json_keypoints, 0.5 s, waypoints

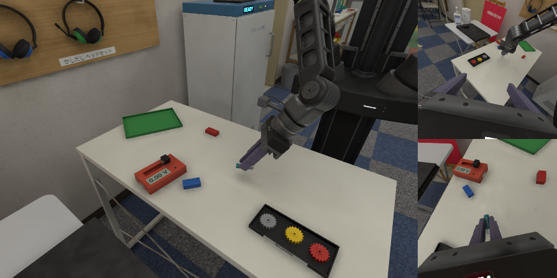R 615 -172 777, 25 -48 -84, -89 -46 0, 12. L 458 251 980, 46 -64 -62, -81 -58 0, 110. Camera 1059 37 1204, -65 -49 -58, -60 80 -1
{"right": {"points": [585.1, -114.2, 878.1, 629.4, -164.5, 777.3, 600.8, -179.3, 777.2]}, "left": {"points": [403.1, 327.2, 1054.7, 405.2, 212.9, 980.2, 510.6, 288.9, 979.9]}}

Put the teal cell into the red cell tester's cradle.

{"right": {"points": [615.1, -201.9, 916.9, 670.1, -237.5, 815.9, 656.9, -252.5, 816.0]}, "left": {"points": [403.0, 326.5, 1054.7, 405.2, 212.3, 980.0, 510.5, 288.4, 979.9]}}
